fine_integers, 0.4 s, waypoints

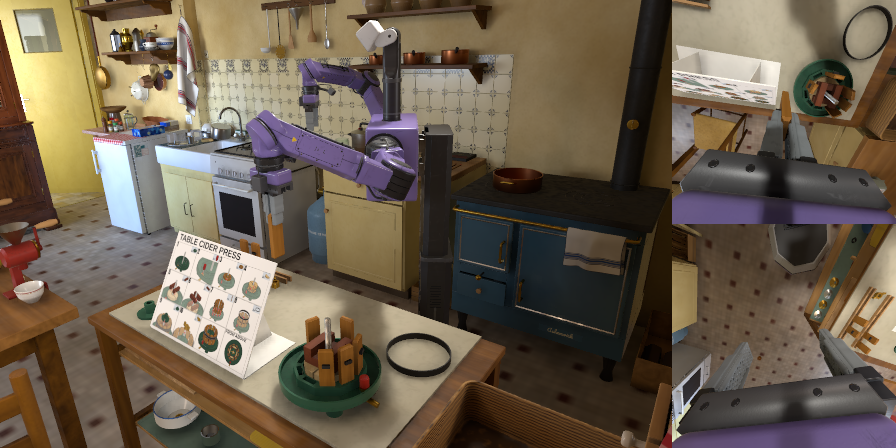R 370 -206 487, 0 0 -100, 0 100 0, 94. L 309 649 405, 0 -1 -100, -85 53 0, 11. Base. Camera -3 1705 794, 14 -93 -35, -99 -14 -4
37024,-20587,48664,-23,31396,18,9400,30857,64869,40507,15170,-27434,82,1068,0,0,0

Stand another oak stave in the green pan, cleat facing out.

37079,-20625,48627,-37,31400,17,9400,24704,73557,37085,19448,-24618,-49,0,0,-1,9
